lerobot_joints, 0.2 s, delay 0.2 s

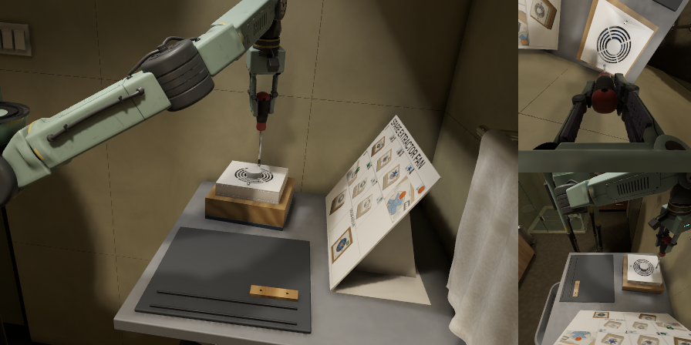R joints 14 119 -84 65 -63 100 147, 764 251 269, 4 12 -99, -100 1 -4, 31. Torso joints 578. Base. Camera 496 -749 522, 24 89 -39, 97 -23 7
{"j1.pos": 14.2, "j2.pos": 119.1, "j3.pos": -83.9, "j4.pos": 65.0, "j5.pos": -63.4, "j6.pos": 99.8, "j7.pos": 146.8, "grip.pos": 26, "t1.pos": 578.2, "forward.pos": 0.0, "left.pos": 0.0, "turn_left.pos": 0.0}

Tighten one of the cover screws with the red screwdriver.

{"j1.pos": 13.3, "j2.pos": 115.7, "j3.pos": -79.0, "j4.pos": 64.6, "j5.pos": -68.7, "j6.pos": 103.0, "j7.pos": 92.9, "grip.pos": 16, "t1.pos": 578.4, "forward.pos": 0.0, "left.pos": 0.0, "turn_left.pos": 0.0}
